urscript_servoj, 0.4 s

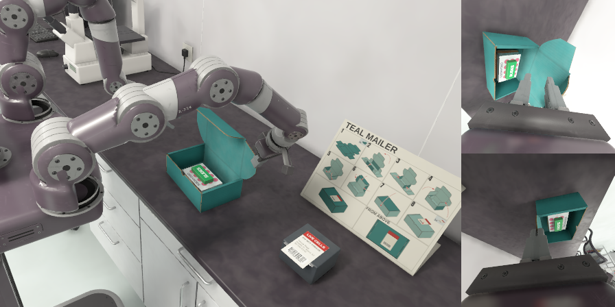R joints 10 67 -7 69 -146 -62 62, 592 -167 188, 1 50 -87, -100 1 -1, 2. L joints -6 4 52 116 -10 -43 -68, 460 117 215, 74 -20 -64, 67 17 72, 30. Torso joints 783. Base. Camera -46 -825 838, 52 64 -57, 82 -57 10
servoj([0.1673, 1.1609, -0.1278, 1.1965, -2.5462, -1.0767, 1.0805]) # right
rq_move(250) # right
servoj([-0.1099, 0.0785, 0.9117, 2.0220, -0.1811, -0.7497, -1.1925]) # left
rq_move(174) # left
set_torso([0.783])
set_base([0.000, 0.000, 0.0000])

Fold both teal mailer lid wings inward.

servoj([0.1678, 1.1632, -0.1285, 1.1931, -2.5454, -1.0806, 1.0809]) # right
rq_move(255) # right
servoj([0.3003, 0.3141, 0.5800, 1.9429, -1.1792, -0.6437, -0.6061]) # left
rq_move(146) # left
set_base([0.000, 0.000, 0.0002])
